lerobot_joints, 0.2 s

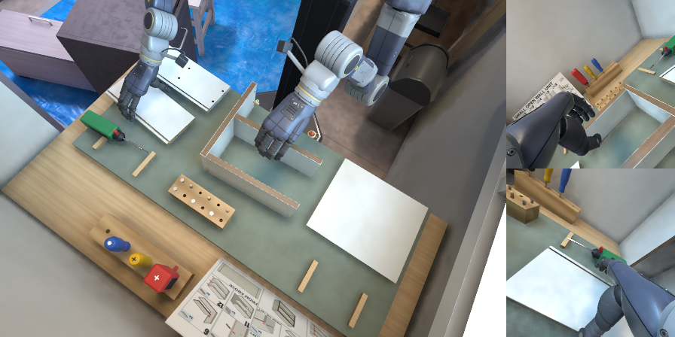R joints 65 66 -117 92 20 -40 75, 515 -250 57, 9 7 -99, 99 -12 8, 96, tips 15 -28 114, 21 121 115, 4 122 116, -12 122 111, -28 117 92. L joints 20 22 -33 117 6 -88 9, 489 143 227, 17 -3 -99, -97 16 -17, 33, tips 15 -23 124, 21 -71 125, 4 -71 125, -12 -71 121, -28 -74 109. Torso joints 683. Base. Camera 786 240 840, -33 -14 -93, -55 83 7
{"right_j1.pos": 65.2, "right_j2.pos": 65.5, "right_j3.pos": -117.4, "right_j4.pos": 92.4, "right_j5.pos": 19.9, "right_j6.pos": -39.7, "right_j7.pos": 74.7, "right_grip.pos": 100, "right_thumb_x.pos": 15.1, "right_thumb_y.pos": -27.9, "right_thumb_z.pos": 113.9, "right_index_x.pos": 20.9, "right_index_y.pos": 121.1, "right_index_z.pos": 114.6, "right_middle_x.pos": 4.0, "right_middle_y.pos": 122.0, "right_middle_z.pos": 115.6, "right_ring_x.pos": -12.4, "right_ring_y.pos": 122.1, "right_ring_z.pos": 111.2, "right_little_x.pos": -28.5, "right_little_y.pos": 117.3, "right_little_z.pos": 92.1, "left_j1.pos": 19.7, "left_j2.pos": 21.7, "left_j3.pos": -33.3, "left_j4.pos": 116.9, "left_j5.pos": 6.0, "left_j6.pos": -88.4, "left_j7.pos": 9.3, "left_grip.pos": 34, "left_thumb_x.pos": 14.8, "left_thumb_y.pos": -22.7, "left_thumb_z.pos": 124.1, "left_index_x.pos": 21.1, "left_index_y.pos": -70.8, "left_index_z.pos": 125.4, "left_middle_x.pos": 4.0, "left_middle_y.pos": -70.8, "left_middle_z.pos": 125.3, "left_ring_x.pos": -12.0, "left_ring_y.pos": -71.3, "left_ring_z.pos": 121.4, "left_little_x.pos": -27.7, "left_little_y.pos": -73.7, "left_little_z.pos": 109.4, "t1.pos": 683.4, "forward.pos": 0.0, "left.pos": 0.0, "turn_left.pos": 0.0}

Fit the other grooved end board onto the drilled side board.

{"right_j1.pos": 65.1, "right_j2.pos": 63.7, "right_j3.pos": -117.9, "right_j4.pos": 90.8, "right_j5.pos": 18.0, "right_j6.pos": -38.9, "right_j7.pos": 74.9, "right_grip.pos": 100, "right_thumb_x.pos": 15.2, "right_thumb_y.pos": -28.2, "right_thumb_z.pos": 113.8, "right_index_x.pos": 20.8, "right_index_y.pos": 121.0, "right_index_z.pos": 114.6, "right_middle_x.pos": 4.0, "right_middle_y.pos": 122.2, "right_middle_z.pos": 115.5, "right_ring_x.pos": -12.5, "right_ring_y.pos": 122.8, "right_ring_z.pos": 111.0, "right_little_x.pos": -28.8, "right_little_y.pos": 118.5, "right_little_z.pos": 90.8, "left_j1.pos": 19.7, "left_j2.pos": 21.6, "left_j3.pos": -33.3, "left_j4.pos": 116.9, "left_j5.pos": 5.9, "left_j6.pos": -88.3, "left_j7.pos": 9.3, "left_grip.pos": 34, "left_thumb_x.pos": 14.8, "left_thumb_y.pos": -22.9, "left_thumb_z.pos": 124.3, "left_index_x.pos": 21.2, "left_index_y.pos": -71.5, "left_index_z.pos": 125.1, "left_middle_x.pos": 4.0, "left_middle_y.pos": -71.3, "left_middle_z.pos": 125.3, "left_ring_x.pos": -12.0, "left_ring_y.pos": -71.3, "left_ring_z.pos": 121.4, "left_little_x.pos": -27.6, "left_little_y.pos": -73.5, "left_little_z.pos": 109.4, "t1.pos": 683.4, "forward.pos": 0.2, "left.pos": 0.1, "turn_left.pos": 0.0}
